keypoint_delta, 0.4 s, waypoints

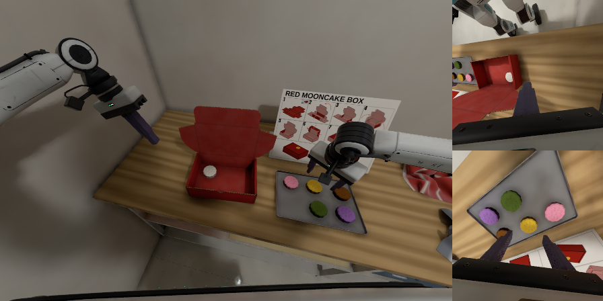R 343 469 288, 27 94 21, -61 0 79, 80. L -242 353 366, 34 94 -4, -93 34 12, 0. Base. Head -2 48. Camera 1354, 0 74 67, 100 0 0

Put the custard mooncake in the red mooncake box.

R504556501500501501499501500 L500500500496502500504499499 B500500500
